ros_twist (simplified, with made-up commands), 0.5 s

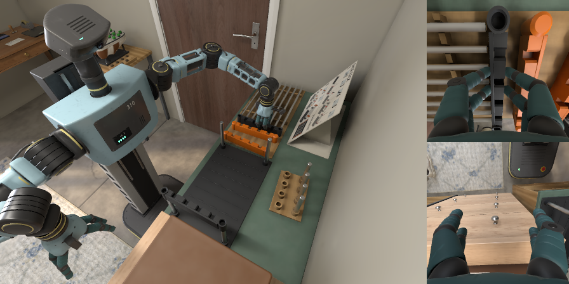R 302 -340 255, 0 0 -100, 0 100 0, 112, tips 19 -66 131, 19 66 131, -19 66 131, -19 -66 131. L 435 497 48, 0 0 -100, 4 -100 0, 17, tips 19 16 130, 19 -17 131, -19 -17 131, -19 16 131. Base. Camera 707 -274 835, -41 52 -75, 83 55 -7

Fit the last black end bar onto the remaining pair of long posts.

right_twist: {linear: {x: 0.000, y: 0.000, z: 0.000}, angular: {x: 0.00, y: 0.00, z: 0.00}}
right_gripper: {position: 0.112}
right_thumb: {thumb_x: 0.000, thumb_y: 0.000, thumb_z: 0.000}
right_index: {index_x: 0.000, index_y: 0.000, index_z: 0.000}
right_middle: {middle_x: 0.000, middle_y: 0.000, middle_z: 0.000}
right_ring: {ring_x: 0.000, ring_y: 0.000, ring_z: 0.000}
left_twist: {linear: {x: 0.000, y: 0.000, z: 0.048}, angular: {x: 0.00, y: 0.00, z: 0.00}}
left_gripper: {position: 0.002}
left_thumb: {thumb_x: 0.000, thumb_y: -0.005, thumb_z: -0.003}
left_index: {index_x: 0.000, index_y: 0.008, index_z: -0.011}
left_middle: {middle_x: 0.000, middle_y: 0.008, middle_z: -0.011}
left_ring: {ring_x: 0.000, ring_y: -0.006, ring_z: -0.009}
cmd_vel: {linear: {x: 0.000, y: 0.000}, angular: {z: 0.000}}
